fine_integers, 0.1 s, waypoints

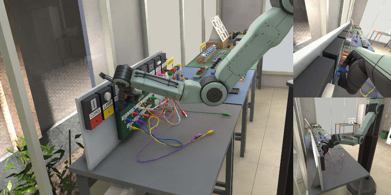R 601 -391 1056, 26 -33 -91, -74 -67 3, 1, tips 20 42 127, 24 70 132, 8 54 76, -14 51 67. Base. Camera 825 768 1550, -26 -89 -36, -95 31 -8
60136,-39146,105584,26459,-11564,5509,118,1968,4187,12718,2406,7011,13151,784,5418,7569,-1366,5140,6742,0,0,0

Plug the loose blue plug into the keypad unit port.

61269,-39827,105692,26502,-11481,5554,0,2607,6868,11025,3104,4106,10929,786,5416,7579,-1428,5230,6720,60,-3,1
